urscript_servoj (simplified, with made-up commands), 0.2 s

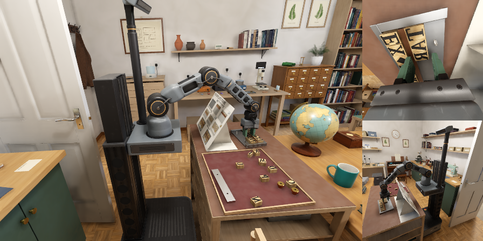R joints -8 58 73 -1 49 92, 619 78 56, 1 -1 -100, -99 -11 -1, 40. Torso joints 578. Base. Camera 153 -907 574, 3 93 -38, 100 -5 -3
servoj([-0.1401, 1.0131, 1.2697, -0.0103, 0.8497, 1.6060])
rq_move(146)
set_torso([0.578])
set_base([0.000, 0.000, 0.0000])

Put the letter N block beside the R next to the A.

servoj([-0.0902, 0.9632, 1.3413, -0.0067, 0.8358, 1.5450])
set_base([0.000, 0.000, 0.0003])
